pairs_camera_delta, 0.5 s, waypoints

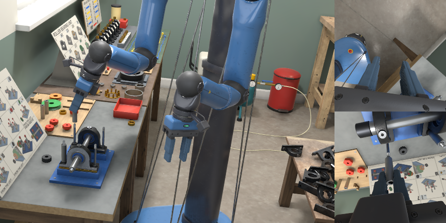R -319 -16 1530, -45 80 40, -8 41 -91, 16. L 24 133 1303, -17 94 30, -89 -1 -46, 40. Base. Camera 832, 9 -91 -41

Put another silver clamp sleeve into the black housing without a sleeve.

R: position x=-1 y=+11 z=+4 grip=-16 | L: position x=-1 y=+0 z=+0 rotation rx=+0.3 ry=+0.0 rz=+0.4 | base forward=+0 left=+0 turn_left=+0.0
